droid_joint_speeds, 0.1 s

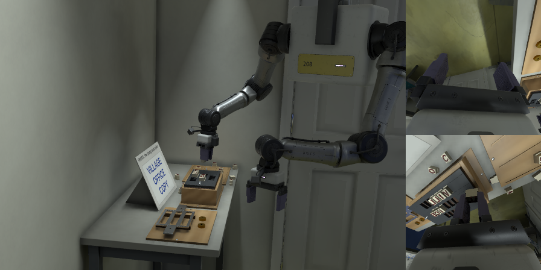R joints -52 30 25 115 37 -71 77, 113 -496 136, 3 -4 -100, -99 -13 -2, 19. L joints 21 -1 -42 79 14 -96 41, 449 -1 138, 0 0 -100, 0 -100 0, 94. Torso joints 597. Base. Camera 1644 666 612, -78 -60 -19, -62 79 3

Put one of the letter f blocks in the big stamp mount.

[-0.09, 0.45, -0.35, 0.07, 0.00, 0.29, -0.93, 1.00, 0.00, 0.00, 0.00, 0.00, 0.00, 0.00, 0.00, 0.00, 0.000, 0.000, 0.000, 0.00]
